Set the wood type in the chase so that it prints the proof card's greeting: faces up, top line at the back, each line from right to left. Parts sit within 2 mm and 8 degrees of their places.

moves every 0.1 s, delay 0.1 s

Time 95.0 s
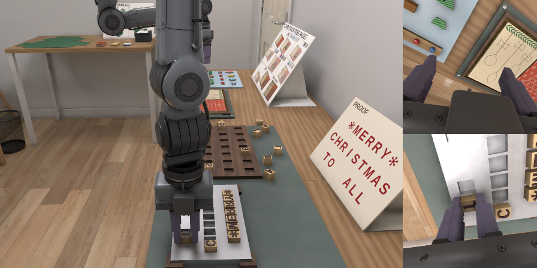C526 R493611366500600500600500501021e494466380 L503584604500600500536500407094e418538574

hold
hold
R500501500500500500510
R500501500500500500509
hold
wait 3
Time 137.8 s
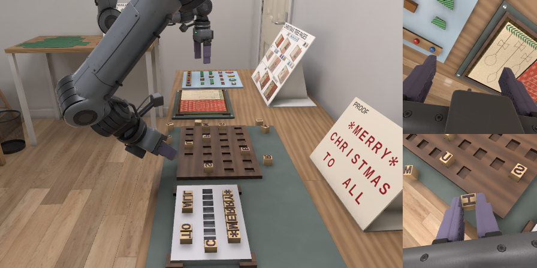C526 R479604433550568553573501431021e493499393 L503584604500600500536500407094e418539574

R499518497e484512503
R499514498e491507502
R499510499e494503501
R499507499e495502500
R499504500
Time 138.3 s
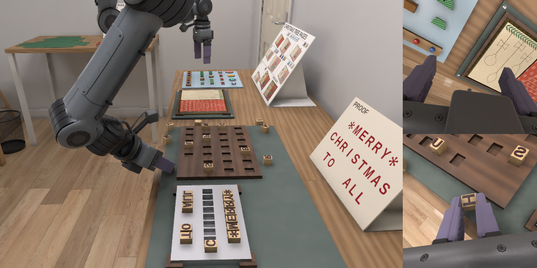C526 R479612432553567553571500430021e484506395 L503584604500600500536500407094e418539574

hold
hold
R499503500499500501510
R499503500499500501509
hold
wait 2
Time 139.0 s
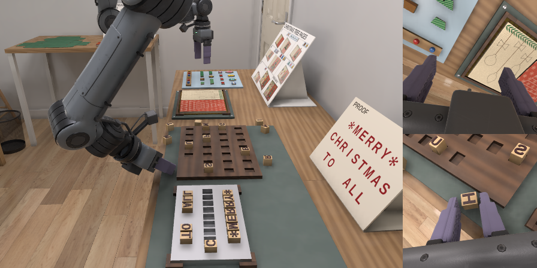C526 R479612432552567553571500430031e483507395 L503584604500600500536500407094e418539574

hold
R500497499
R500488499e502488492
R501482500499500501500e504479486
R501482499496500504500e507473483
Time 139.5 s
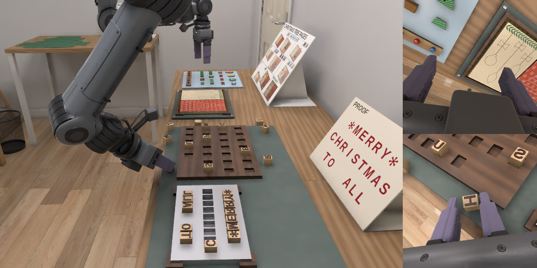C526 R479609432552567553571500430030e484505393 L503584604500600500536500407094e418539574

R500487500492500508500e512466482
R502494501484500515500e517455481
R503499502479500521500
R502500503478499523500
R500502503478499522500
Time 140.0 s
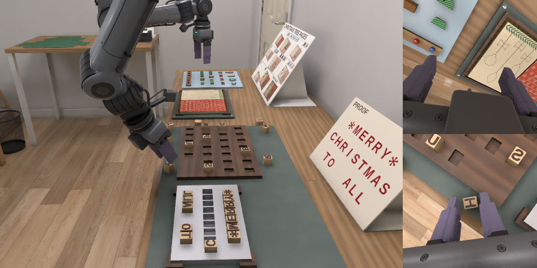C526 R480605432532589532571500429030e491484384 L503584604500600500536500407094e418538574

R499503502480500520500
R500504501482500518500
R502505499487500513500
R502507499492500507500
R500507499496500504500
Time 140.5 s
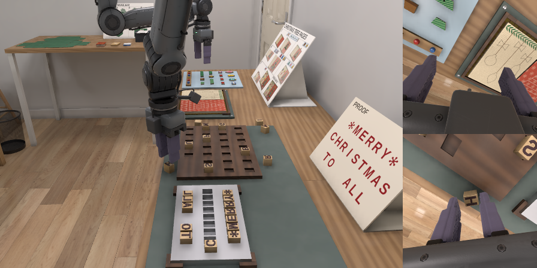C526 R480607433502600502571500430030e498477384 L503584604500600500536500407094e418538574

hold
hold
hold
R500501500
R500506500
R500511500500501500500
